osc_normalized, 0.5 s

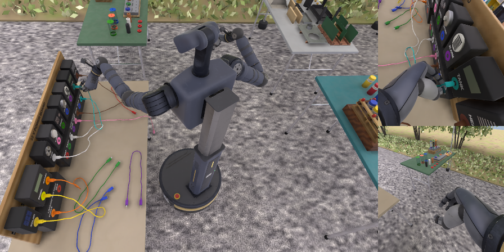R 406 -398 1117, 19 50 -85, 94 -34 0, 13, tips 15 27 124, 16 67 126, 6 43 74, -10 40 66, -22 39 60. L 673 431 981, 61 52 -60, 78 -49 39, 0, tips 14 -38 123, 16 -56 125, 6 -44 73, -10 -40 65, -21 -39 59. Base. Camera -515 529 2057, 43 -37 -82, -59 -80 6

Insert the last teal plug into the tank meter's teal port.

[0.000, 0.000, 0.000, 0.000, 0.000, 0.000, 0.73, 0.000, 0.000, 0.000, 0.000, 0.000, 0.000, 0.000, 0.000, 0.000, 0.000, 0.000, 0.000, 0.000, 0.000, 0.000, 0.062, 0.069, 0.020, 0.000, 0.000, 0.000, 1.00, 0.012, -0.125, -0.062, 0.021, 0.118, -0.070, 0.000, -0.001, -0.022, 0.000, 0.001, -0.024, 0.006, -0.007, -0.017, 0.000, 0.000, 0.000]
